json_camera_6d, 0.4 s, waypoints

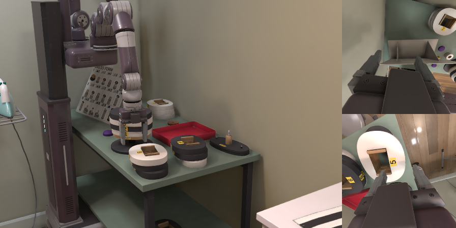R -141 97 1523, 1 95 30, -94 11 -32, 74. L -309 -386 2319, 0 96 28, 51 24 -83, 94. Base. Camera 1366, -1 -96 -28
{"right": {"position": [-0.141, 0.097, 1.523], "rotation": [0.334, 0.277, -0.901, -0.943, 0.109, -0.316], "gripper": 0.074}, "left": {"position": [-0.309, -0.386, 2.319], "rotation": [0.863, -0.145, 0.484, 0.505, 0.244, -0.828], "gripper": 0.094}, "base": [0.000, 0.000, 0.000]}

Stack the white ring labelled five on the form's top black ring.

{"right": {"position": [-0.137, 0.111, 1.514], "rotation": [0.272, 0.273, -0.923, -0.962, 0.088, -0.258], "gripper": 0.074}, "left": {"position": [-0.309, -0.386, 2.319], "rotation": [0.863, -0.144, 0.484, 0.505, 0.245, -0.827], "gripper": 0.094}, "base": [0.000, 0.000, 0.000]}
